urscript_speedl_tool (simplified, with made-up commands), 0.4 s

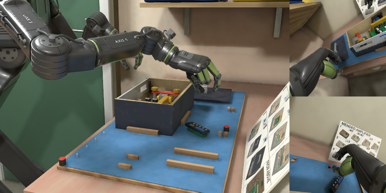R 184 248 910, 43 90 8, 79 -34 -52, 27, tips 15 26 124, 24 68 125, 7 68 125, -10 40 66, -22 39 59. L -55 254 1262, 17 98 -2, -98 18 10, 18, tips 15 -31 124, 24 -63 126, 6 -63 125, -10 -40 66, -22 -39 59. Base. Camera 390, 0 29 96, 100 1 0

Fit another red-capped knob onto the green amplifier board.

right: speedl(in_tool([-0.022, 0.078, 0.135, 0.50, 0.01, 0.41]), a=5)
right: rq_move(182)
right: set_thumb([0.000, 0.000, 0.000])
right: set_index([0.000, 0.000, 0.000])
right: set_middle([0.000, 0.000, 0.000])
right: set_ring([0.000, 0.000, 0.000])
right: set_little([0.000, 0.000, 0.000])
left: speedl(in_tool([0.000, 0.000, 0.000, 0.00, 0.00, 0.00]), a=5)
left: rq_move(208)
left: set_thumb([0.000, 0.000, 0.000])
left: set_index([0.000, 0.000, 0.000])
left: set_middle([0.000, 0.000, 0.000])
left: set_ring([0.000, 0.000, 0.000])
left: set_little([0.000, 0.000, 0.000])
set_base([0.000, 0.000, 0.000])
